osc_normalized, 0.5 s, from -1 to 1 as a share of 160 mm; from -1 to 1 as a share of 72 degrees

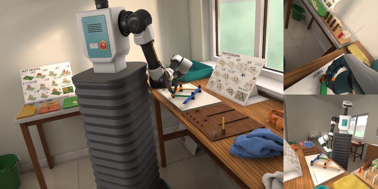R 440 -161 67, 2 3 -100, 33 94 4, 9, tips 15 35 124, 24 59 125, 6 59 125, -10 43 56, -22 42 51. Base. Camera -1046 -724 634, 83 45 -34, 44 -89 -12

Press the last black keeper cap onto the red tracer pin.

[-0.009, 0.004, -0.063, 0.000, 0.000, 0.000, 1.00, 0.000, 0.000, 0.000, 0.000, 0.000, 0.000, 0.000, 0.000, 0.000, 0.000, 0.000, 0.000, 0.000, 0.000, 0.000, 0.000, 0.000, 0.000]
